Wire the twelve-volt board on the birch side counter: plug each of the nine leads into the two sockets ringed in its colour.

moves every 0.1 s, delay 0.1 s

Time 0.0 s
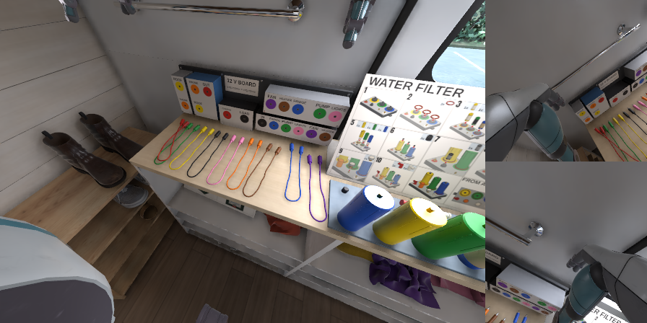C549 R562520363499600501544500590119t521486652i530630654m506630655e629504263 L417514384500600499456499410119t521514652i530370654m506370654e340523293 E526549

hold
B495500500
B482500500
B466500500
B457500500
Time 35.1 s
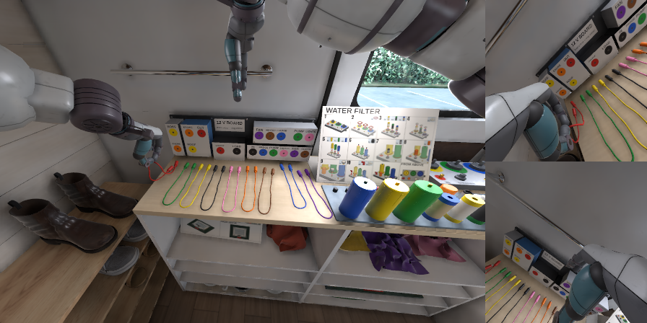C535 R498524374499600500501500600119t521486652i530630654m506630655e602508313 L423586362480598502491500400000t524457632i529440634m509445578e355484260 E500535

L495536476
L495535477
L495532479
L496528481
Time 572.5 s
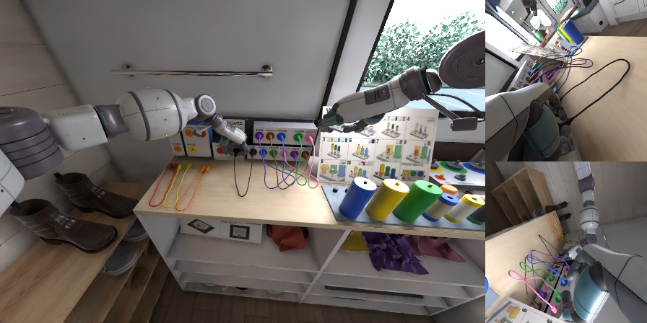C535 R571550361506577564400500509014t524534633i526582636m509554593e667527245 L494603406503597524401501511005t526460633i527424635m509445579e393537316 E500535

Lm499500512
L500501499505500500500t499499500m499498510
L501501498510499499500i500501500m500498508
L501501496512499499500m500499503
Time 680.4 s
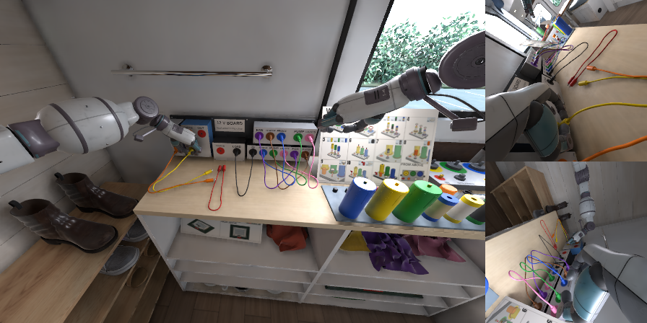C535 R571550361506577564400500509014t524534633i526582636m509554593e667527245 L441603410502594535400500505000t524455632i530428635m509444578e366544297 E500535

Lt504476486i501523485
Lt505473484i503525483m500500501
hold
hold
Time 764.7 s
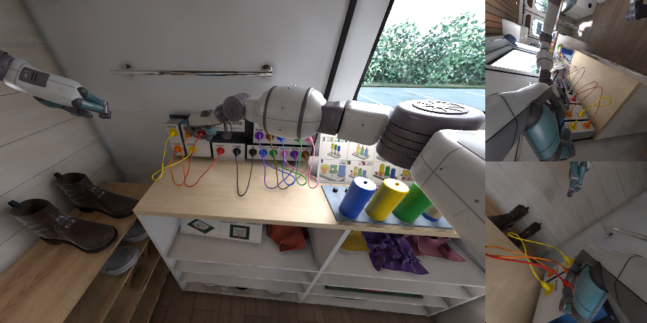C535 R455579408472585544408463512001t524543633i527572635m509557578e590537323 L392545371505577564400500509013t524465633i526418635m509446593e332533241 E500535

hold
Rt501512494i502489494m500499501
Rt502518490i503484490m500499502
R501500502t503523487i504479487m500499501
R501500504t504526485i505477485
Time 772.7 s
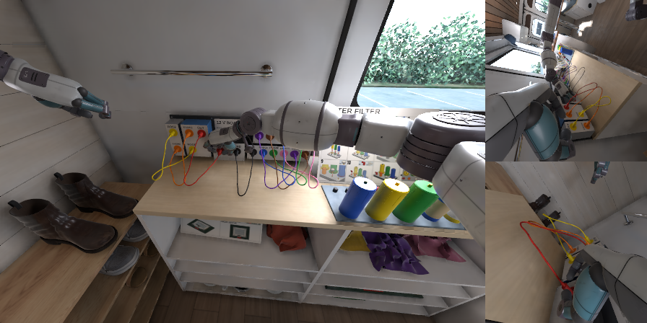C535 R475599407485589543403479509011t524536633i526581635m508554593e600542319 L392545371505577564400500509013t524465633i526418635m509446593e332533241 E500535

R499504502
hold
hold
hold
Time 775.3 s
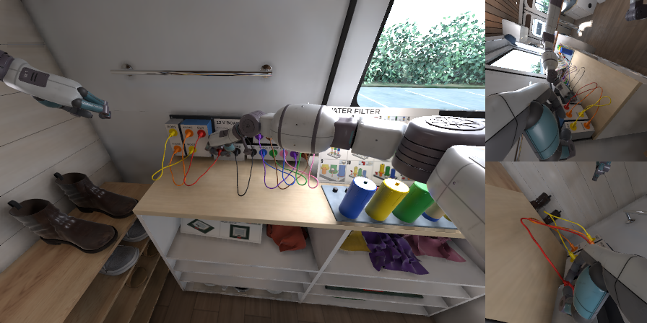C535 R475601408485589543403479509000t524543632i527571635m508555580e599543319 L392545371505577564400500509013t524465633i526418635m509446593e332533241 E500535

R500500506
R501500508
R501501509
R501501508
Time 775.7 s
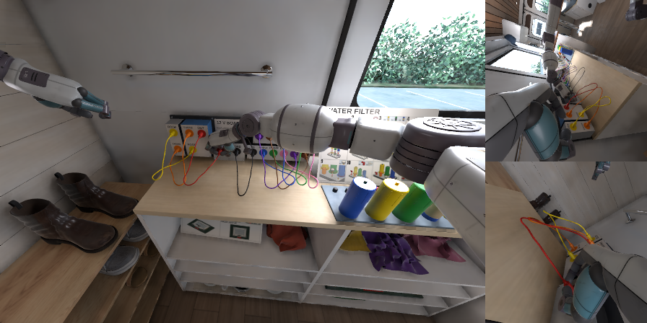C535 R474601409485589542403479509000t526543632i527571635m508556578e598544320 L392545371505577564400500509013t524465633i526418635m509446593e332533241 E500535

hold
R502501506
R501501503
R501501502
hold
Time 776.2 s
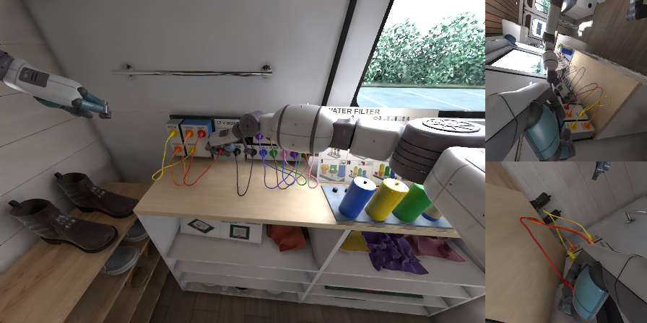C535 R474601409485589543403479509000t526543632i527571635m508556578e599544320 L392545371505577564400500509013t524465633i526418635m509446593e332533241 E500535

hold
hold
R501501502t501514493i503486492
R501499501t500500499i500499500
R502494499t500499500i499500500e501492500
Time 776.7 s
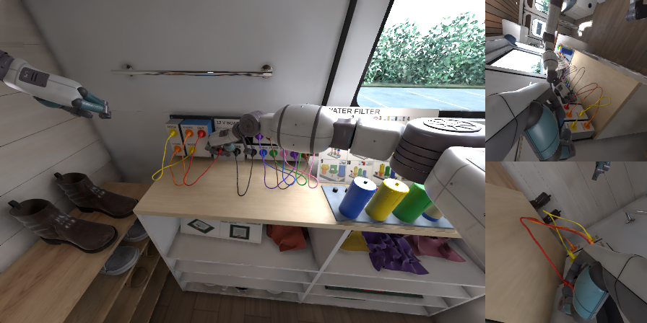C535 R474601409485589543403479509001t525542632i528571635m508556578e599544320 L392545371505577564400500509013t524465633i526418635m509446593e332533241 E500535

R503487497i499501500
R505479494t500500499
R505476492t500498500i500503500m500500502
R504480493t499495501i499507500m500499507
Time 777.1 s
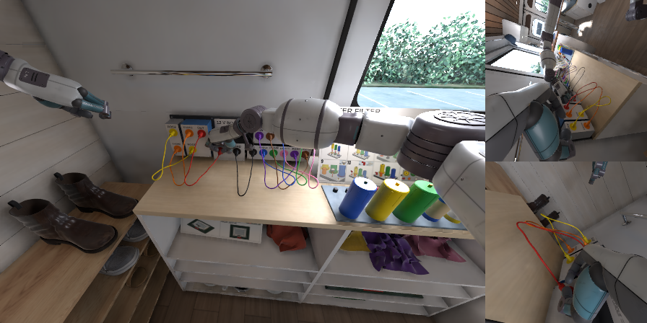C535 R476595407485589543403479509002t525541632i527572635m508556578e600541319 L392545371505577564400500509013t524465633i526418635m509446593e332533241 E500535

R502488496t499492501i499510500m500498509
R501495499t499494501m500498509
Rt499497500m500500507
Rm500500505
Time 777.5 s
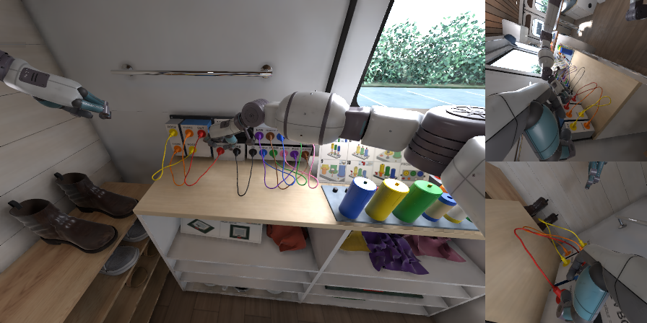C535 R477590405485589543403479509013t524534633i526582635m508554588e602538318 L392545371505577564400500509013t524465633i526418635m509446593e332533241 E500535

hold
hold
R500493497t500496500i499504500m500500501e500492500
R500485493t500494500i499506500e502487499
R499475490e505484497
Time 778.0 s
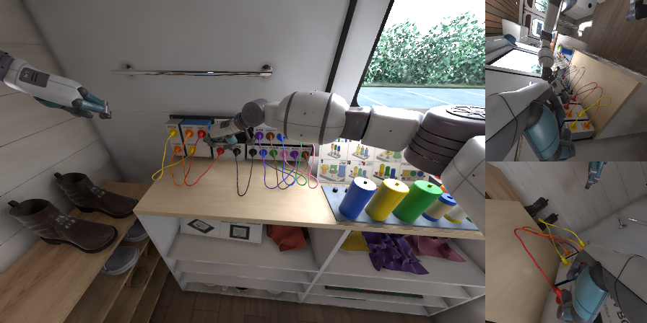C535 R476589404485589543403479509017t524532633i525584635m508554593e603535317 L392545371505577564400500509013t524465633i526418635m509446593e332533241 E500535

R499471488e506483496
R499469488e505481496
R499473489
R499481491
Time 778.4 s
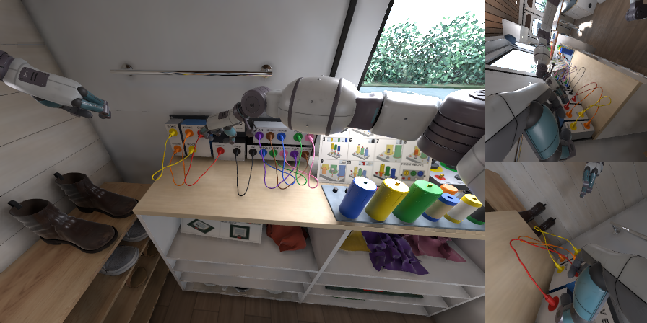C535 R476579400485589543403479509023t524528633i525588635m508554593e605530316 L392545371505577564400500509013t524465633i526418635m509446593e332533241 E500535

R500488495
R500494498
hold
hold
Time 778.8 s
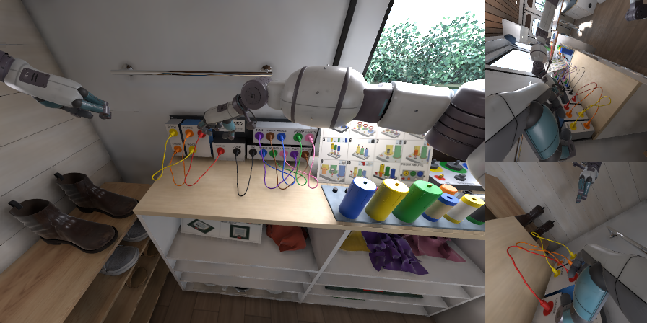C535 R476573398485589543403479509023t524528633i525588635m508554593e606527316 L392545371505577564400500509013t524465633i526418635m509446593e332533241 E500535

hold
R500493497t500496500i499504500
R500485494t499493506i498507505
R500474490t497491510i498508509e503483496
R501469487t498494508i498506508e504480495
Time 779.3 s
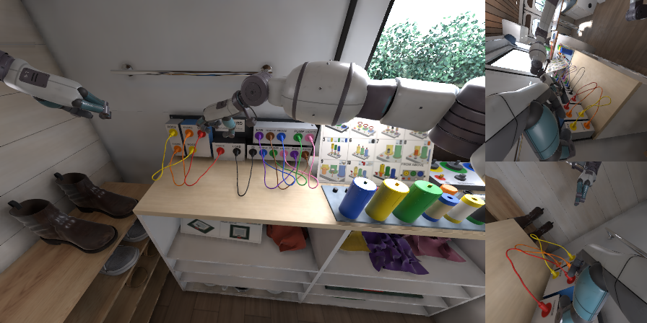C535 R476569396485589543403479509030t523523636i524594638m508554593e606525315 L392545371505577564400500509013t524465633i526418635m509446593e332533241 E500535

R506465486501500499500t498497504e508479492
R515470485502500497500t499499502e514482489
R527477488503500496500e522483484
R537487490504500496500t502499501
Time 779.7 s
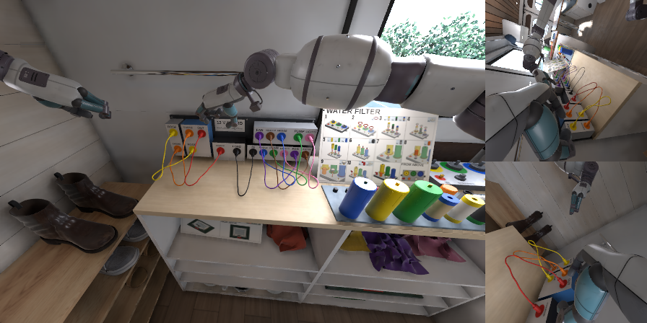C535 R482555390488588546402482509037t521519643i522598644m508554593e612516310 L392545371506577564400500509013t524465633i526418635m509446593e332533241 E500535

R543496492505501495500
R544499493505501495500
R544501494505500494500e529496478
R544500494505500494500
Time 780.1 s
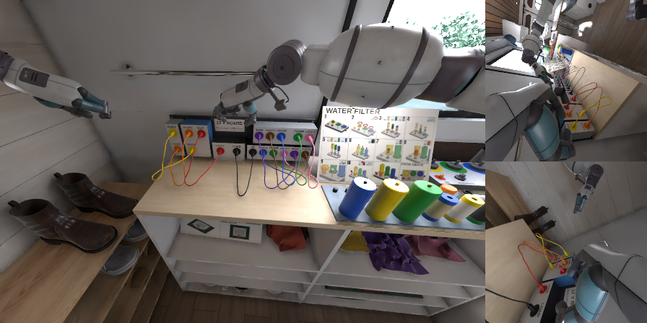C535 R500554387494585552401488508038t523518644i522598644m508554593e625515301 L392545371505577564400500509013t524465633i526418635m509446593e332533241 E500535

R543499493506501494500
R544501493505501494500
R543501494505501495500e527502475
R541500494505500495500e525501475
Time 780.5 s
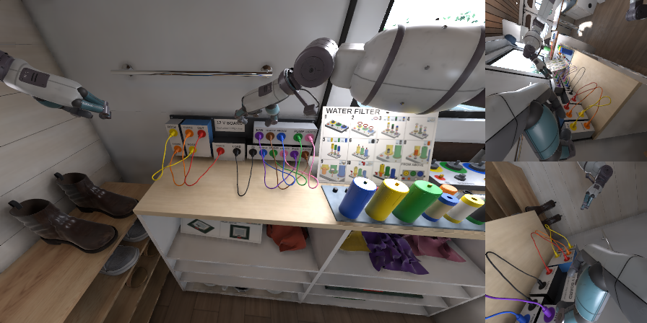C535 R515554385501581558401495509038t523518644i522598644m508554593e634515294 L392545371505577564400500509013t524465633i526418635m509446593e332533241 E500535

R534500495504500496500e521501478
R526500496503500496500
R518501497502501497500
R512501499
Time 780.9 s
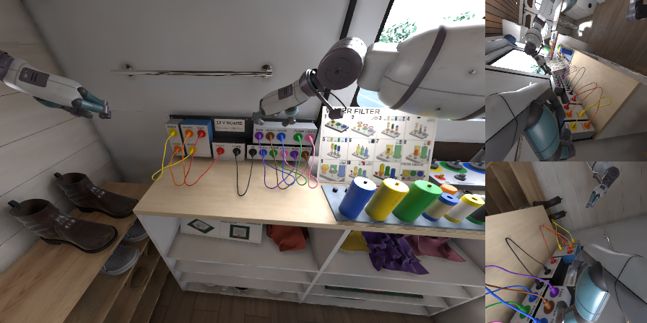C535 R529554383505577563400500509038t523518644i522598644m508554593e644516283 L392545371505577564400500509013t524465633i526418635m509446593e332533241 E500535

R506500500501500499500
R502500500
R500500500500500500500
hold
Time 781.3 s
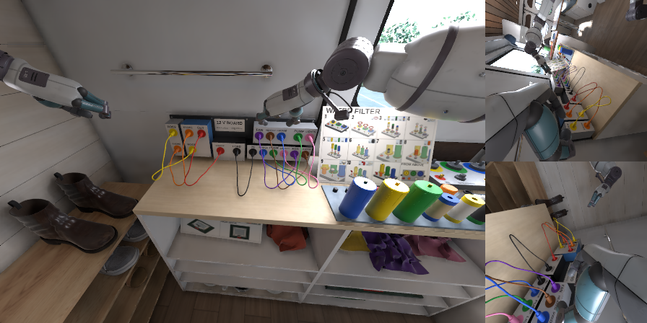C535 R531554383506577564400500509038t523518644i522598644m508554593e645517282 L392545371505577564400500509013t524465633i526418635m509446593e332533241 E500535

hold
R508500499
R518499498
R530498497e516506481
R536497497e518504477
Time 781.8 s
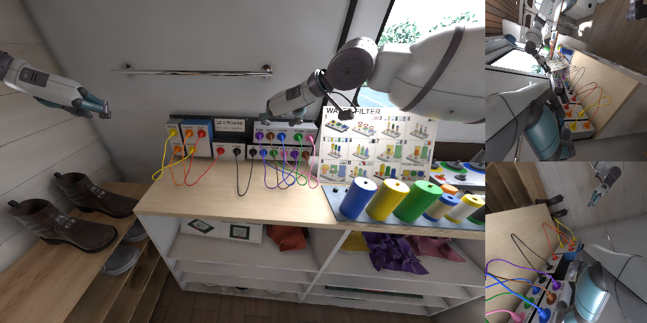C535 R536554382506577564400500509038t523518644i522598644m508554593e648518278 L392545371505577564400500509013t524465633i526418635m509446593e332533241 E500535

R536498497
R532498497
R523500498
R515499500
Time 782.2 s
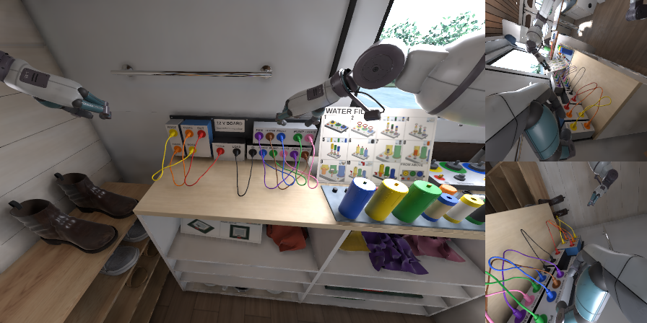C535 R549553381506577564400500509038t523518644i522598644m508554593e654521270 L392545371505577564400500509013t524465633i526418635m509446593e332533241 E500535

R506500500
hold
hold
hold
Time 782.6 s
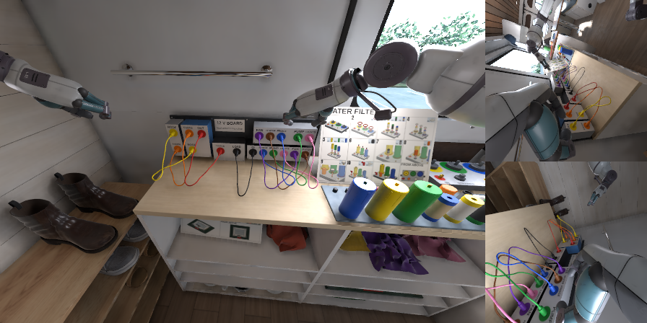C535 R552553381506577564400500509038t523518644i522598644m508554593e655522269 L392545371505577564400500509013t524465633i526418635m509446593e332533241 E500535

R501500500
hold
hold
hold
hold
